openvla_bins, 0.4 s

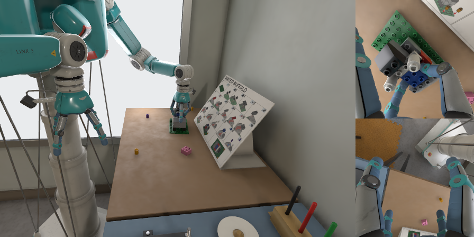R -255 45 517, -6 90 43, 27 -40 87, 126, tips 0 -73 123, 72 0 123, 0 72 123, -72 0 123. L 11 -17 997, -9 90 42, 100 7 6, 25, tips 0 18 122, 99 0 106, 0 -20 122, -98 0 107. Base. Camera 478, 6 -90 -42

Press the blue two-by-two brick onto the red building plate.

128 128 128 128 128 128 255 128 128 128 128 128 128 128 128 128 128 128 128 128 128 128 128 128 128 66 128 144 133 128 128 128 128 105 138 128 128 128 128 128 128
